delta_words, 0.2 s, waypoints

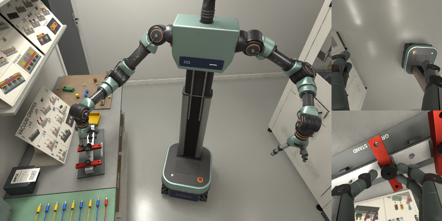R -419 948 782, -3 100 -2, -14 -2 -99, 34, tips 0 -26 145, 12 26 146, -12 26 146. L 636 908 681, 0 100 0, -98 0 19, 126, tips 0 75 145, 12 -74 147, -12 -74 147. Base. Camera 1046, 1 66 75, 100 -1 0

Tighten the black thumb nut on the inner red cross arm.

R left 1 near 1 ccw 20 open 2t500499500i500500500m500501500 L right 0 tipaway 0 B500500500
